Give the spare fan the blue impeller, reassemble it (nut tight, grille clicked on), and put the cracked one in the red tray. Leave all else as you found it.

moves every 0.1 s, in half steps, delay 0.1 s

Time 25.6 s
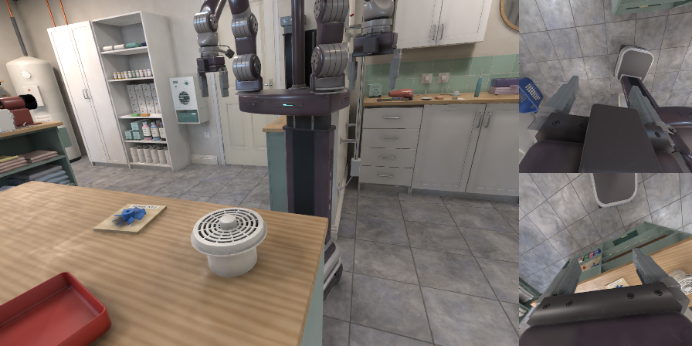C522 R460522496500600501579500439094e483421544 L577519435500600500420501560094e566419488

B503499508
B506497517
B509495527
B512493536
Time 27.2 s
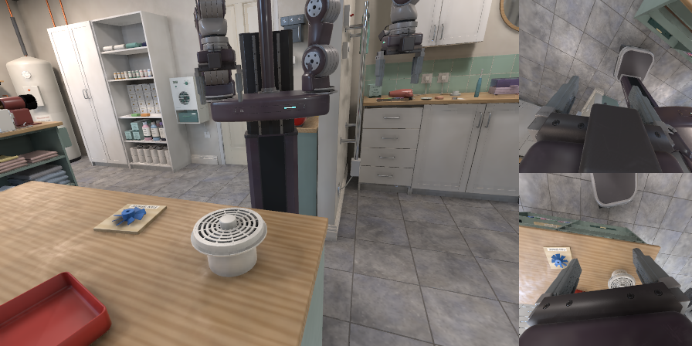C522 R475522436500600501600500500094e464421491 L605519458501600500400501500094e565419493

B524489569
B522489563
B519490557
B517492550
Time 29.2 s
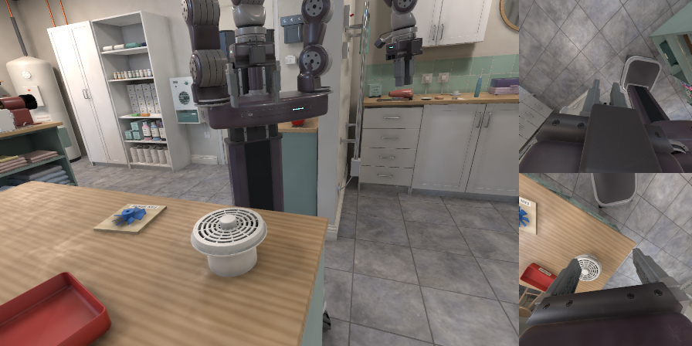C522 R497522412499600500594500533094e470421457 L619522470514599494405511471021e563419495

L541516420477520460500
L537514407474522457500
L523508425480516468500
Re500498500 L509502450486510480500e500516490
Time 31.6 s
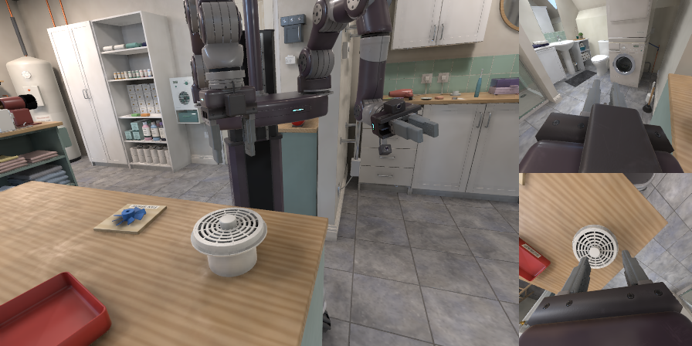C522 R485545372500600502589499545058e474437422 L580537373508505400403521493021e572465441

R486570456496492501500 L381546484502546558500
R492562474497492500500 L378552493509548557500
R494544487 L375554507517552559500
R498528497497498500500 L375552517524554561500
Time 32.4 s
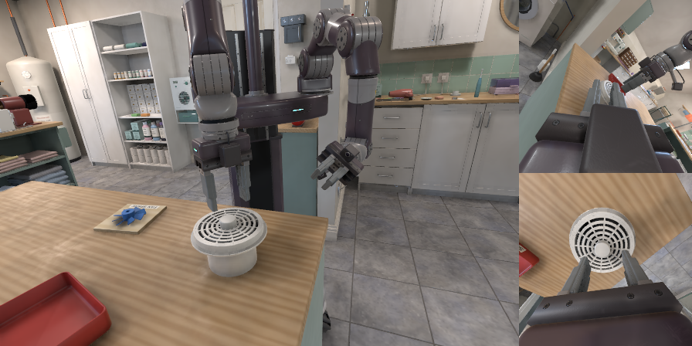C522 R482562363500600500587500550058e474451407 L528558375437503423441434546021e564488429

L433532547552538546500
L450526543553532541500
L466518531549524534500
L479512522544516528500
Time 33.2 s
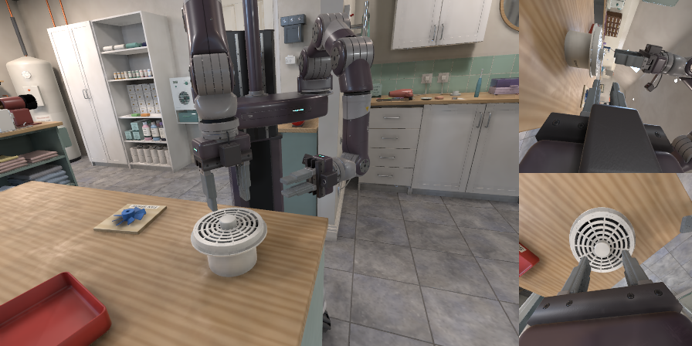C522 R482562363500600500587500550058e474451407 L512566386414502449496400502021e560498430

hold
L501498502
hold
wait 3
L501496504
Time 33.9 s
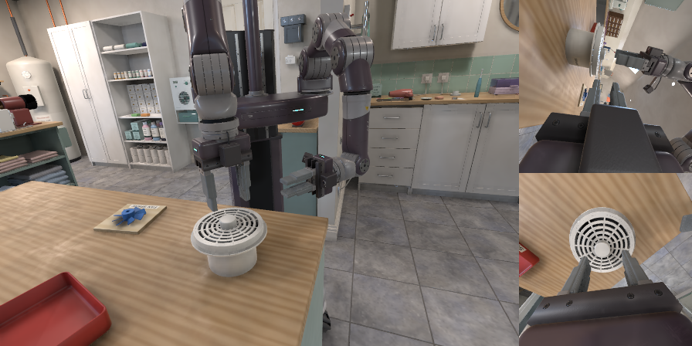C522 R482562363500600500587500550058e474451407 L512566386414503449497400498021e560498430

R501496504
hold
hold
hold
R497510502 L497504495
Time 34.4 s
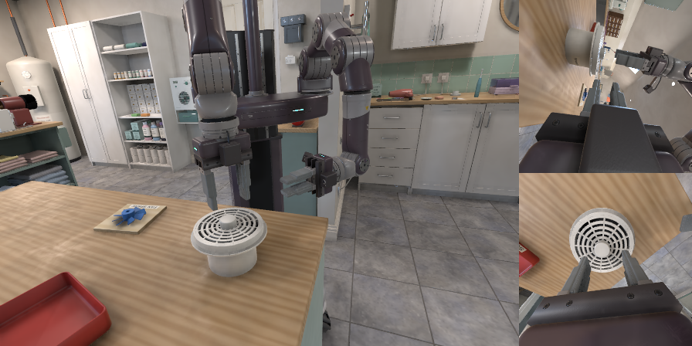C522 R482562363500600500587500550058e474451408 L512566387414503449497400498021e560498430

R492522503 L491514487
R490534503 L482526474500502500500
R491540501500502500500 L476534463
R494536502 L469536456
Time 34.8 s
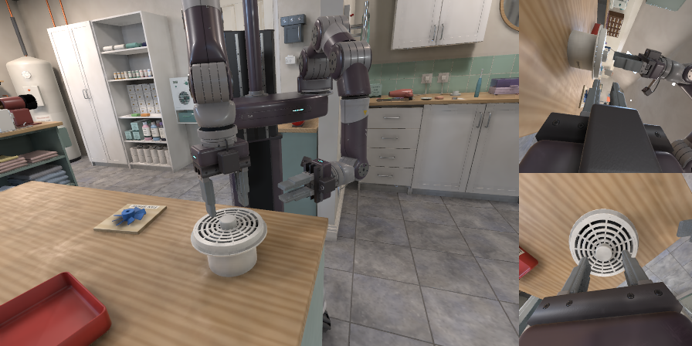C522 R480567363500600500587500550058e473454405 L510569383413503450497400498021e558502429

R498526504 L464534457500500500500
R500518503 L463522465
R501510502 L464512474
L470504482
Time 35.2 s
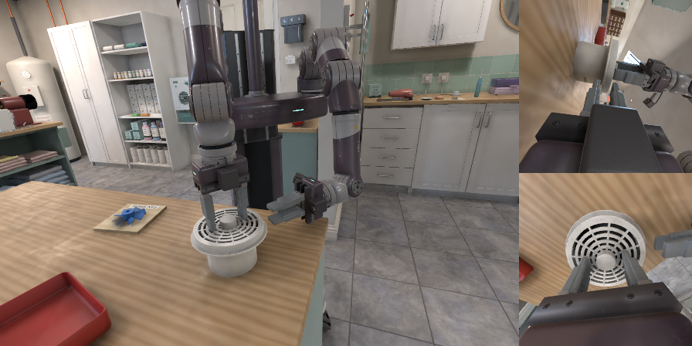C522 R480573363500600500587499549058e473458403 L503576374413503451498400498021e552512427

L477498489
L487498495
L490498497
hold
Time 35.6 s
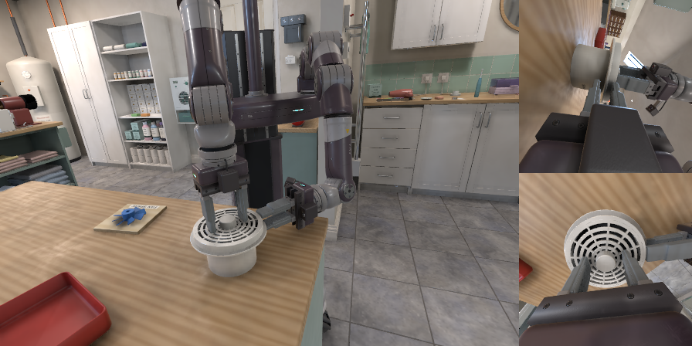C522 R480574363500600500587500549058e473459402 L497577370413503451498400498021e548514427

R500500503
R500500503500500500460 L500498500500500500479
R501498502500500500460
R501498502500500500460
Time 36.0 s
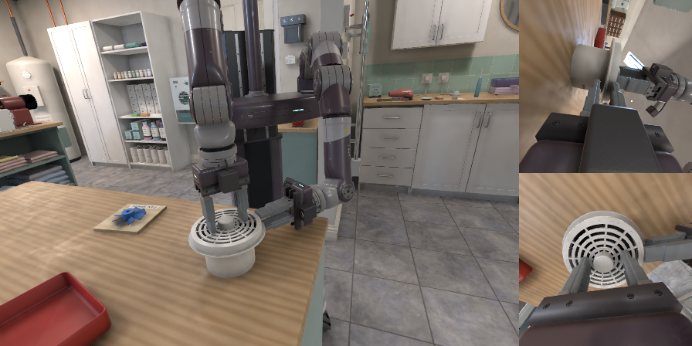C522 R480574363500600500587500549058e473459402 L496577370413503451498400498021e548514427

R503498505500500500467
hold
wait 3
R503496505 L497500502
R503492505
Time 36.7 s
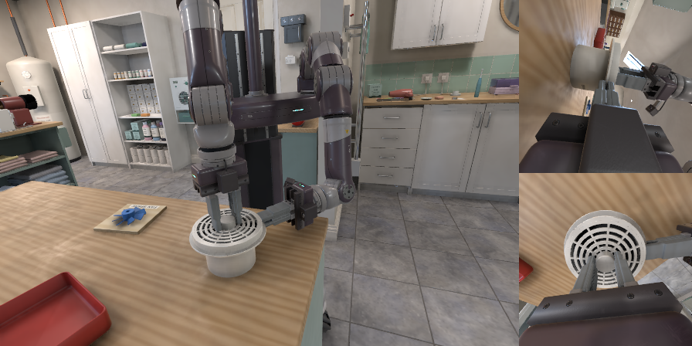C522 R479574363500600500587500549033e473459402 L497577370413502450498400499004e548514427

R502488503 L497502502
R502486503 L498502501
R501484502 L500504503
R501480502 L502506503
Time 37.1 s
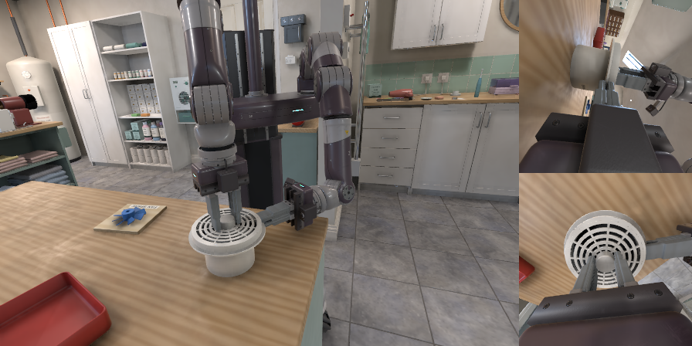C522 R479574363499600500587501549033e474459403 L496577370413501451499400500004e548514427

R501478502
R501478502 L503510505
hold
L506512505
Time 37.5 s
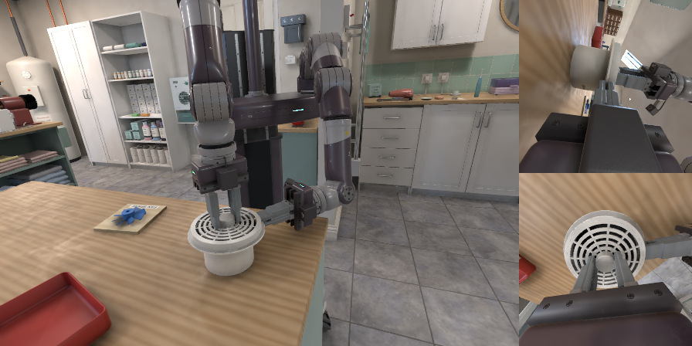C522 R479573363499600500587501549033e473458403 L496577370413499451500400501004e548515427

hold
hold
hold
hold
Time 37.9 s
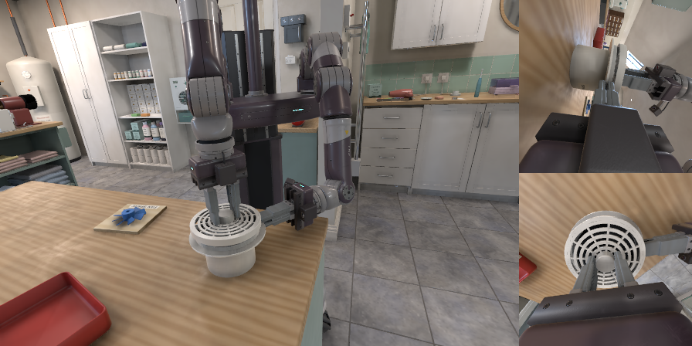C522 R479571363500600500587500549033e473457404 L497577370413501451499400500004e548515427

R502500499
R503500500
hold
hold
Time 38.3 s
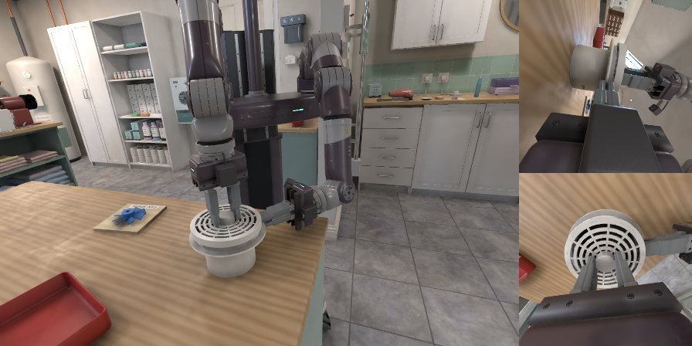C522 R479571363500600500587500549033e473457403 L497577370413501451499400500004e548515427

hold
R501488502 L501506504
R501476502 L500504503
R500468503 L500502503
R493464507
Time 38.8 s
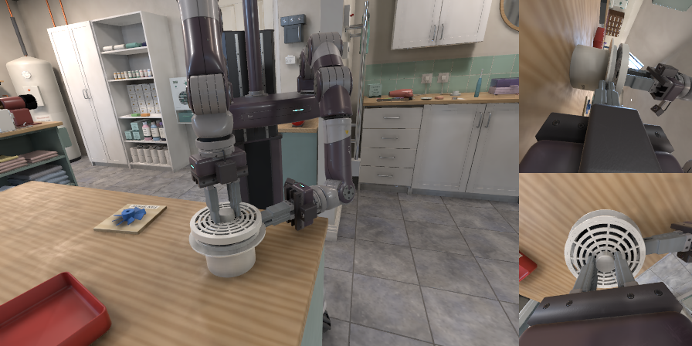C522 R479569363500600500587500549033e473456404 L497577370413501451499400500004e548515427

R477466519 L498500501
R460474531
R444484545
R430490557501500502500
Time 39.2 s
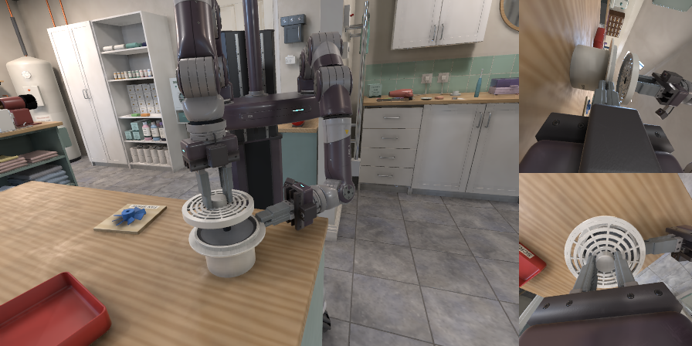C522 R474562366501600500587500549033e470449409 L496577370413502451498400500004e548514427

R422492563
R422496563
R434500552
R448504541
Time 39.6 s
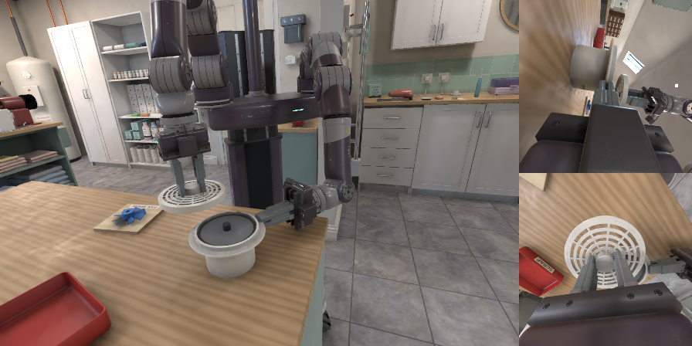C522 R460561378501600500587500549033e460443415 L496577370413502450498400500004e548514427

R460518531
R470536526
R475558520
R482576515
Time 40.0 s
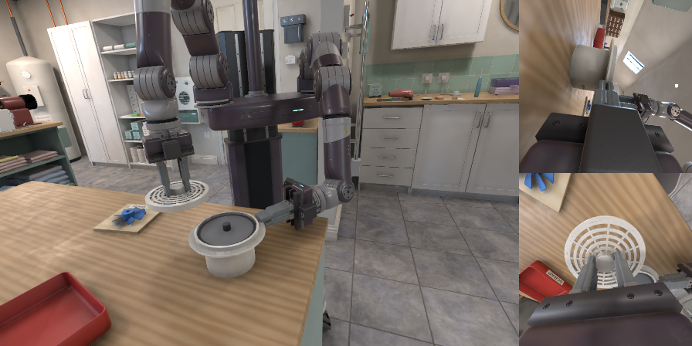C522 R449565386501600500587499549033e454445415 L496577370413502450498400500004e548514427

R490582510
R496578508
R499564506
R500546503
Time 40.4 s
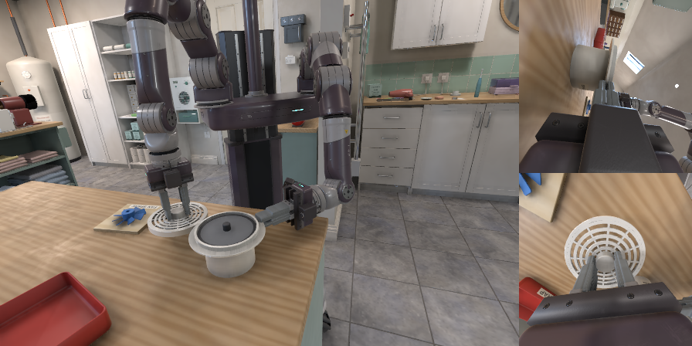C522 R446583389500600501587499549033e450458406 L496577370413502450498400500004e548514427

R501532502
R501522502
R501514502
R501508502
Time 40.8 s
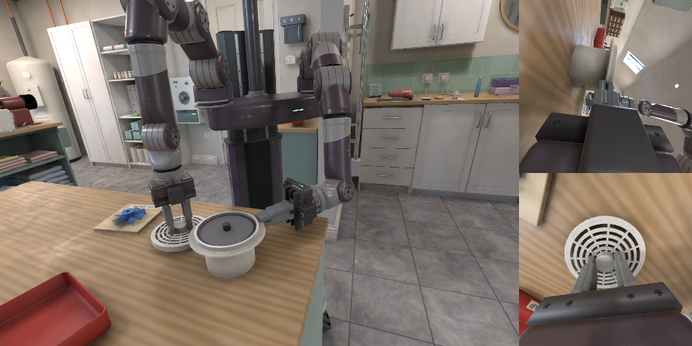C522 R446591389500600500587500549033e449466402 L496577370413502450498400499004e548514427

hold
R501502502498500501525
hold
hold
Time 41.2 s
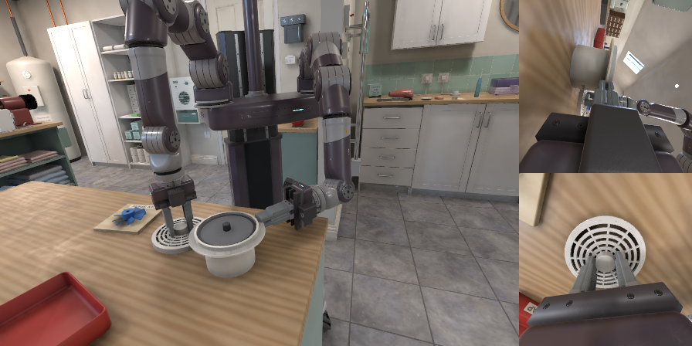C522 R446593389501600501587499550050e449467402 L496577370413502450498400500004e548514427

hold
hold
hold
R500490503
R501478502
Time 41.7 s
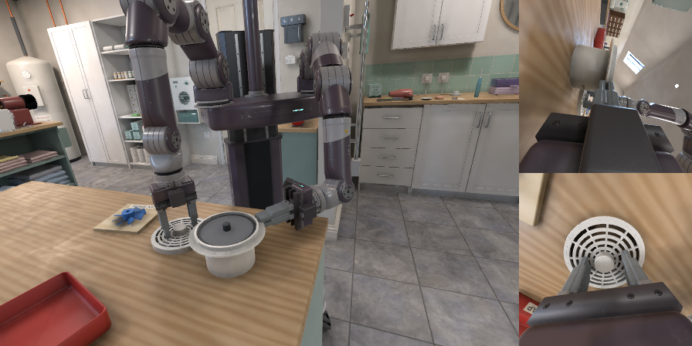C522 R446593389500600500587500550058e449467402 L496577370413502450498400500004e548514427

R501462502
R503446500500504500482
R506432498500518500500
R513426494500534500500
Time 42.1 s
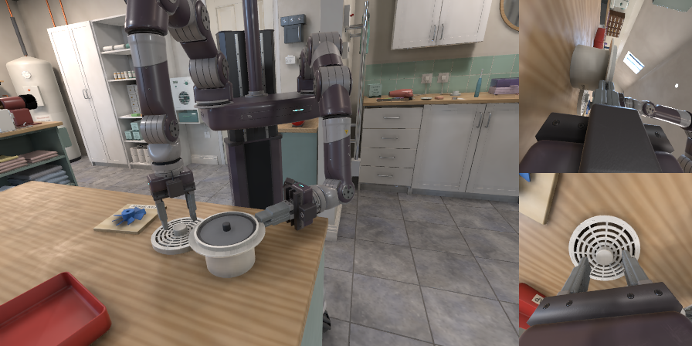C522 R446585389500600500587500549049e450460405 L496577370413502450498400500004e548514427

R521438488500550500500
R528456480502562499500
R538476473502566499500
R549488465500566500500
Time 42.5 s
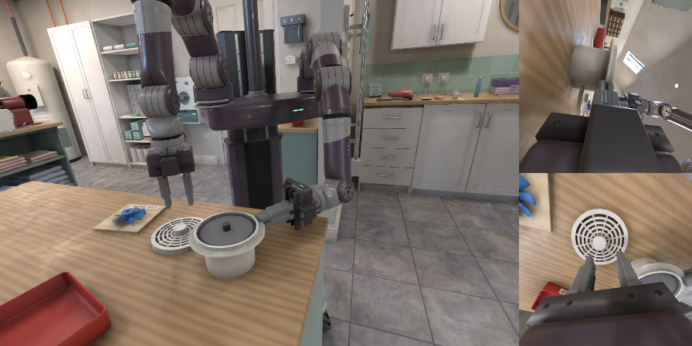C522 R450572386500600500599500515040e454450411 L496577370413502450498400500004e548514427

R563496458500566500500
R573498451499566498500
R577498446499566498500
R575498447500566497500
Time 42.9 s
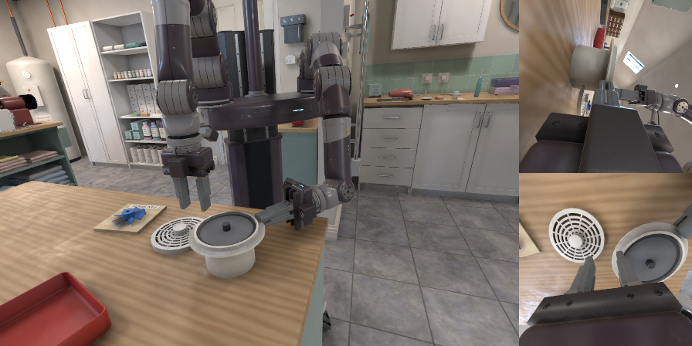C522 R461571378499600500596501471040e463451408 L496577370413502450498400500004e548514427

R567498453499564498500
R553498465499560498500
R537498476499546498500
R522500487499528498500
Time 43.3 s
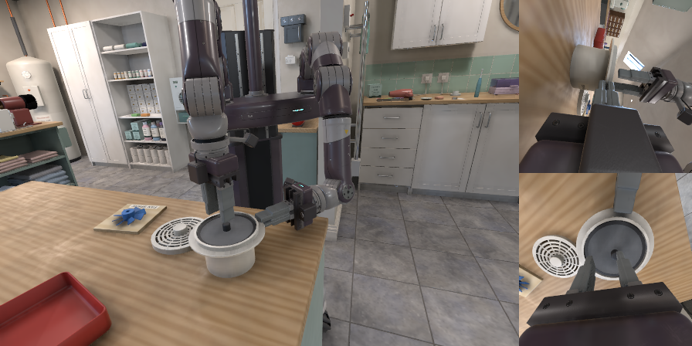C522 R476571366499600501571501429040e472456405 L496577370413502450498400500004e548514427

R511500495499514498500
hold
hold
hold
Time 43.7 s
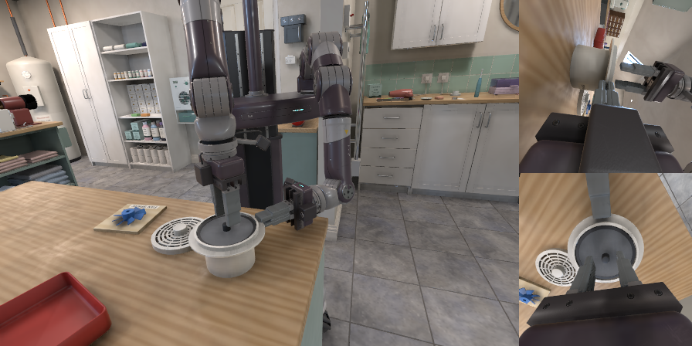C522 R480571363500600501556501417040e474457404 L496577370413502450498400500004e548514427

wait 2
R498496501
R497496502
R500496503
hold
